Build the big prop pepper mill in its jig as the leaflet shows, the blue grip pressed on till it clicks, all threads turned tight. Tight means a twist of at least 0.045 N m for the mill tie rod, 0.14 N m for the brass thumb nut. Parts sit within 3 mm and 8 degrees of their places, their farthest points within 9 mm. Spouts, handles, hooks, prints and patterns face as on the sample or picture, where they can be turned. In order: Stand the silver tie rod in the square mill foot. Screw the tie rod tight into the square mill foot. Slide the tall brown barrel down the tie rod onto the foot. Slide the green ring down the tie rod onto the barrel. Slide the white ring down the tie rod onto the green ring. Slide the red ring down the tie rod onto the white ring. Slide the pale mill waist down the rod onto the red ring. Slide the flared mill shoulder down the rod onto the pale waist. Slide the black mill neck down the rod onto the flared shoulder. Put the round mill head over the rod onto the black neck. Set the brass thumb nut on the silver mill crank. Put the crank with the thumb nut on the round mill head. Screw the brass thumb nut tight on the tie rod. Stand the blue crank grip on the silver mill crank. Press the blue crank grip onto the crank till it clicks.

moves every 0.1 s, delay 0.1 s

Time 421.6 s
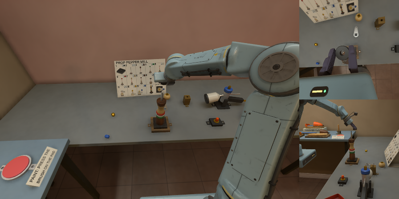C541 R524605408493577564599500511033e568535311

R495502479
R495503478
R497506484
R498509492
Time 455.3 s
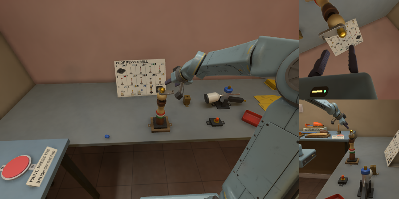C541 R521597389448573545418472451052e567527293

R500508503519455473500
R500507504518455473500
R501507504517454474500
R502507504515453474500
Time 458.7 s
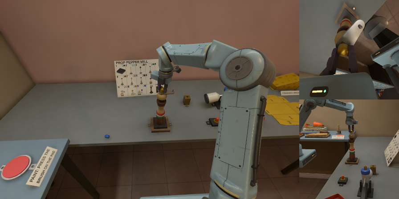C541 R519613394500600499566499425025e559543324

R495499498501552500500e491495495
R495499499501552501500
R495499500501551500500
R495499501501552500500
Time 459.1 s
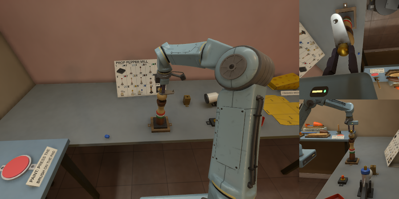C541 R517613393500600499496499400025e554541323

R495499502501553500500
R495499503501554500500
R496499504501555500500
R497498505501554500500
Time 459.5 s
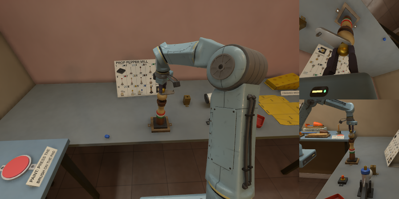C541 R515613394499600499426499433025e548540322

R498498505501554500500
R499498506501555500500e490501501
R500498506500555500500
R501498506500556500500
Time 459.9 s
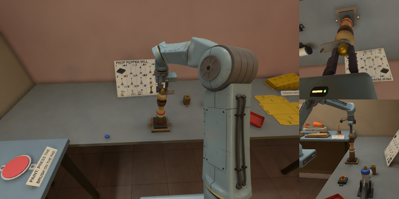C541 R514613396499600500400499508025e543540322

R502498505500556500500
R503497504501556500500
R505497503501556500500
R505497503500557501500
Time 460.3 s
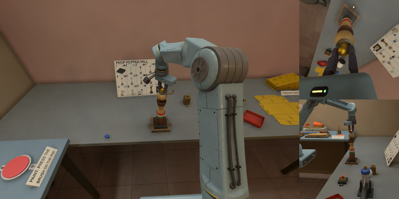C541 R515613398500600500439500579025e538540322

R506497502500557501500
R507497500500557501500
R506497498500556500500
R506497497500557500500e494497495
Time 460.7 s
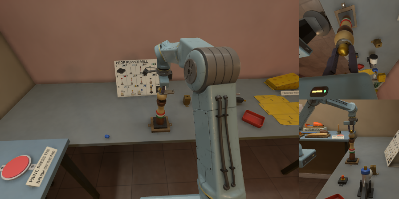C541 R518613399500600500520500598025e533540321

R505497497500556501500
R505497495501556501500
R503497494501556501500
R502497494500555501500
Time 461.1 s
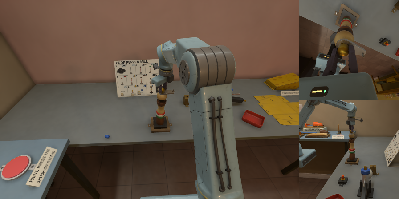C541 R520614397500600500586500551025e529538318

R502497495500544501518
R502497497500523500500
R501498498500506500500
hold
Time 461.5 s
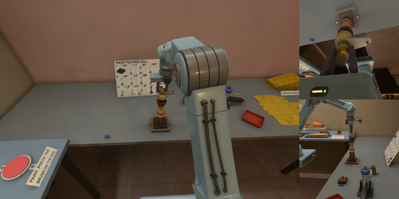C541 R521612396500600500600500503042e527538317

hold
hold
hold
hold
R502500504500478500500
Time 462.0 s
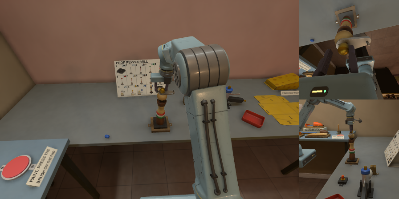C541 R521613396500600500600500503044e527538317

R503500508500456500500
R502500510500446499500
R497500508500444499500
R493500506500444499500
